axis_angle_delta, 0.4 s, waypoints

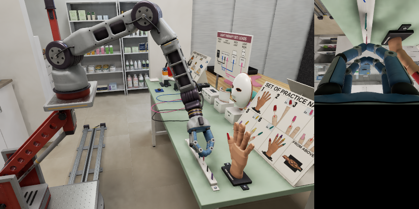R 726 -410 79, -1 -73 -68, 100 -1 0, 0, tips 19 -6 146, 18 6 146, -18 4 145, -18 -4 145. Base. Camera 427 -1014 577, 17 90 -40, 98 -20 -3

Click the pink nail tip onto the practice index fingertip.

position: 1.0 -0.4 8.6; rotation: -1.00 0.00 -0.06 4.5; thumb: -0.1 3.1 -2.1; index: 0.0 -4.4 -3.7; middle: 0.0 -4.1 -3.5; ring: 0.0 4.1 -3.5
base: 0.0 0.0 0.0
